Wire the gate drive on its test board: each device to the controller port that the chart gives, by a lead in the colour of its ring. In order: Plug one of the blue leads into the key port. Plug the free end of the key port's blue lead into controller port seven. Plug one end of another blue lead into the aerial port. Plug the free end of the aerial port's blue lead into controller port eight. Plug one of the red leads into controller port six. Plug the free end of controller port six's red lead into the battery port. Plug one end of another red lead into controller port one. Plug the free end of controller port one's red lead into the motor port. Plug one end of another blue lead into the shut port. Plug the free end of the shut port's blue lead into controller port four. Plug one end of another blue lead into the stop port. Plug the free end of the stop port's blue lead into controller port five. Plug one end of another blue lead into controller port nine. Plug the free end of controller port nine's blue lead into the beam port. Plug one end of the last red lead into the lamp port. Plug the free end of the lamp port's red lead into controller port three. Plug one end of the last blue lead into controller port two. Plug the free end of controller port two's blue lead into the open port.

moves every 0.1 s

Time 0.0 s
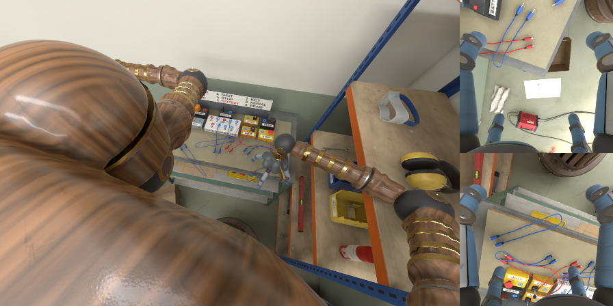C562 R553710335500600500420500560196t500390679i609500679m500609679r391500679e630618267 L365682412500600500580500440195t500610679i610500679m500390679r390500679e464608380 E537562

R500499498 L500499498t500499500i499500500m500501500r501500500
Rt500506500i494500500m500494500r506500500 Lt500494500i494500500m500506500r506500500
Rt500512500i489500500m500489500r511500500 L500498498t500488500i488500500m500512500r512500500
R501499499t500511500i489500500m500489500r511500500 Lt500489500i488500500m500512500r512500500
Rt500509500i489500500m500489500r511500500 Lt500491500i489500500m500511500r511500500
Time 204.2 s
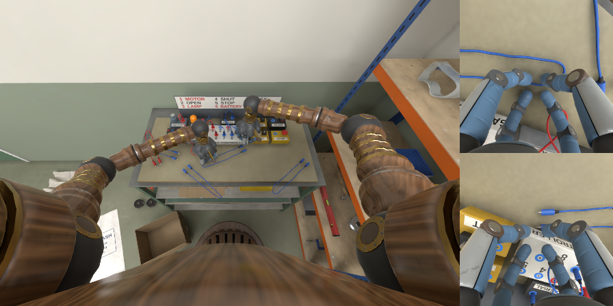C560 R524706390500600501406499535034t500474678i526500679m500527678r474500679e609611333 L465721367500600500475500403025t500522679i523500679m500477679r477500679e381636306 E500560

Lt500495500i494500500m500505500
Lt500495500i494500500m500505500r505500500
Lt500495500i494500500m500506500r505500500
Lt500495500i494500500m500506500r505500500
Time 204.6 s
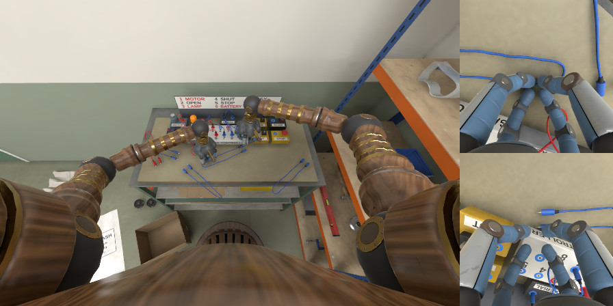C560 R524706390500600501406499535034t500474678i526500679m500527678r474500679e609611333 L465721367500600500475500403014t500516679i516500680m500483679r482500679e381636306 E500560

Lt500494500i494500500m500506500r505500500
Lt500494500i493500500m500506500r505500500
Lt500494499i493500499m500507499r506500500
Lt500493499i491500500m500508499r506500499
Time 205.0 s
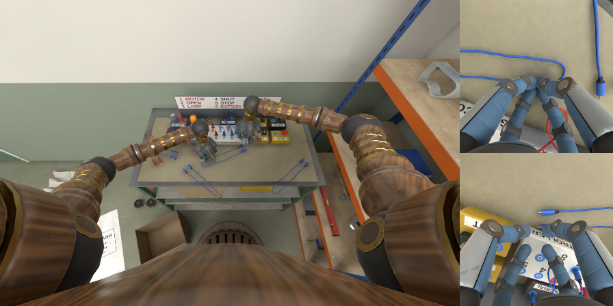C560 R524706391500600501406499535034t500474678i526500679m500527678r474500679e609611333 L465721367500600500475500403004t500511680i511500681m500488681r486500680e381636306 E500560

Lt500492499i490500499m500509500r507500499
Lt500491499m501510499r509500500
Lt500490498m501511497r510500500
Li492500497r511500498
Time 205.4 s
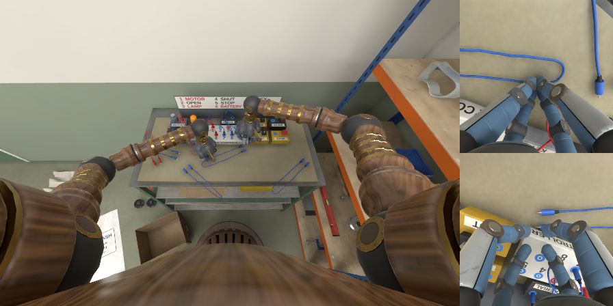C560 R524706391500600501406499535034t500474678i526500679m500527678r474500679e609611333 L465720367500600500475500403002t500511684i510500684m499489684r488501684e381636307 E500560

Lt500484492i482500491m501518491r516499489
Lt500475487i470500483m501530483r527499481
L500502499t500468481i459500474m500541474r538499472
L499498498t500469482m501541474r537500474
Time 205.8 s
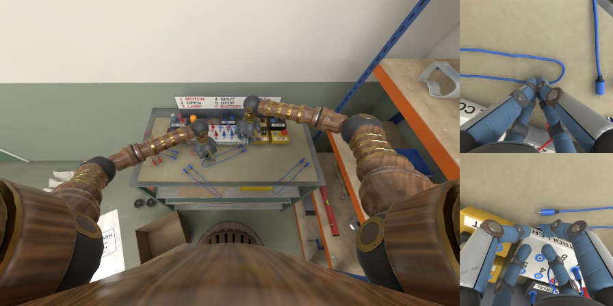C560 R524706391500600501406499535034t500474678i526500679m500527678r474500679e608611333 L465720367500600500475500403000t500509683i508499683m499490684r489500682e381636307 E500560

L496490495
L492480490
L484477480
L474483469e472493478
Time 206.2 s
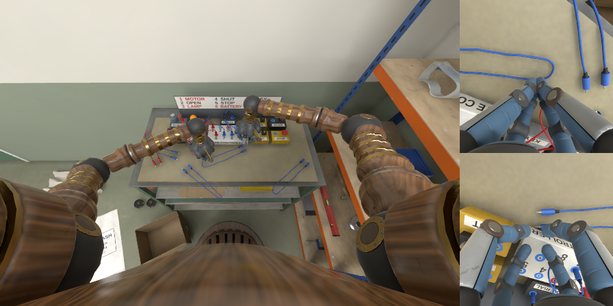C560 R524706390500600501406499535034t500474678i526500679m500527678r474500679e609611332 L461713362500600500475500403000t500509683i508499683m499491683r489501682e376635303 E500560

L468491462
L466498460t500497496i497501496m501503496r505499497
L466506460
L467513461m501504495
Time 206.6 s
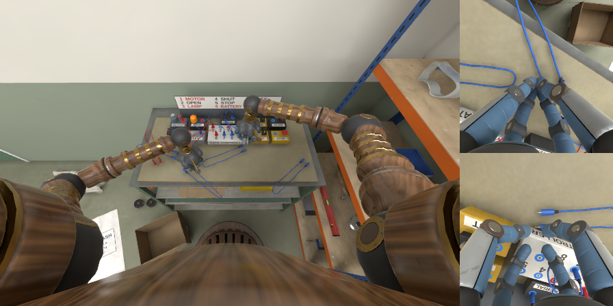C560 R524706391500600501406499535034t500474678i526500679m500527678r474500679e609611333 L449712348500600501475501403002t500510683i510500684m499489684r489500683e362633286 E500560

L472516467i496500496
L479516475t500495497i494500496m500507496r506499496e485494477
L486512483t500494497
L493507490i493500496r507499496
